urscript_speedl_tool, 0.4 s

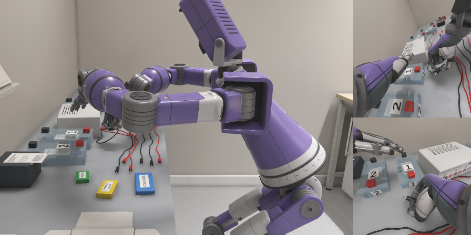R -241 446 1345, -3 84 -55, -87 24 42, 1, tips 18 35 106, 19 56 107, 6 44 63, -10 43 56. L -303 380 1256, 6 99 16, 57 9 -82, 29, tips 56 -104 75, 27 -143 97, 5 -153 102, -17 -145 98. Base. Camera 518, 1 27 96, 100 -4 0

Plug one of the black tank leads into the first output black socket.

speedl(in_tool([-0.092, 0.069, -0.073, -0.11, 0.17, 0.67]), a=5) # right
rq_move(253) # right
set_thumb([0.000, 0.000, 0.000]) # right
set_index([0.000, 0.000, 0.000]) # right
set_middle([0.000, 0.000, 0.000]) # right
set_ring([0.000, 0.000, 0.000]) # right
speedl(in_tool([0.094, -0.200, 0.073, 0.04, -0.21, 0.07]), a=5) # left
rq_move(178) # left
set_thumb([0.000, 0.000, 0.000]) # left
set_index([0.000, 0.000, 0.000]) # left
set_middle([0.000, 0.000, 0.000]) # left
set_ring([0.000, 0.000, 0.000]) # left
set_base([0.000, 0.000, 0.000])
